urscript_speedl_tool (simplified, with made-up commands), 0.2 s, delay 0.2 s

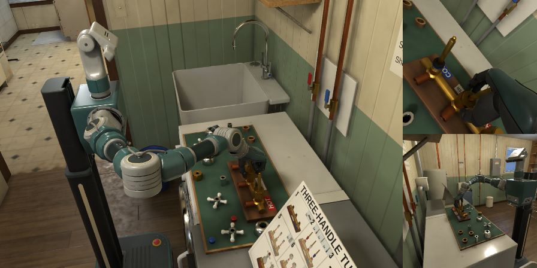R 125 805 954, 0 100 0, 87 0 50, 33, tips 15 22 125, 24 71 125, 6 70 125, -10 40 66, -22 39 59. Base. Camera 903, -4 55 83, 100 6 0

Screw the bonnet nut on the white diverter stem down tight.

speedl(in_tool([0.003, 0.001, 0.003, -0.02, 0.00, 0.00]), a=5)
rq_move(215)
set_thumb([-0.001, 0.019, -0.003])
set_index([0.000, -0.010, -0.003])
set_middle([0.000, -0.009, 0.000])
set_ring([0.000, 0.000, -0.010])
set_little([0.001, 0.005, -0.007])
set_base([0.000, 0.000, 0.00])
